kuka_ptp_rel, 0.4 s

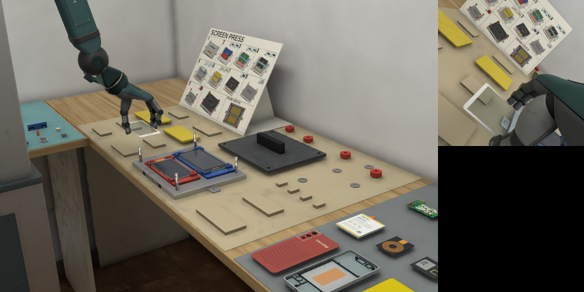R joints 90 34 131 -24 0, 73 -463 88, 0 -2 -100, 0 -100 2, 59, tips 16 9 125, 21 83 126, 4 83 126. Torso joints 689. Base. Camera -1240 80 568, 80 -48 -36, -53 -85 -3

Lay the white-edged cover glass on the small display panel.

GRIP(44.1)
SET_thumb({thumb_x -1.0, thumb_y 1.3, thumb_z 0.1})
SET_middle({middle_x 0.0, middle_y -0.9, middle_z -0.8})
SET_base({forward -106.7, left 0.0, turn_left 0.00})
